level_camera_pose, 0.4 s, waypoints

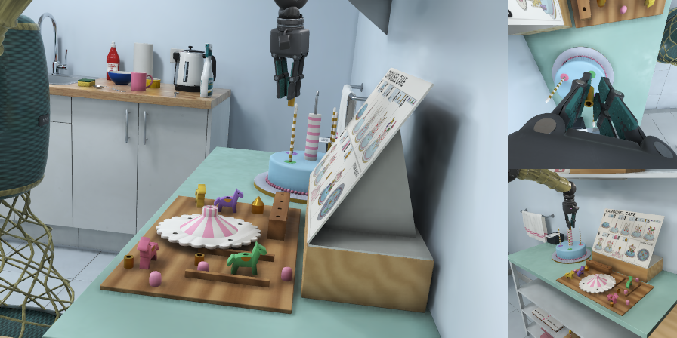R 96 128 1289, 7 99 12, -86 0 51, 15. Base. Camera 1244, 2 25 97, 100 -8 0
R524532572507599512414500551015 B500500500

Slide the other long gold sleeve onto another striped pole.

R527531581509599511420501561000
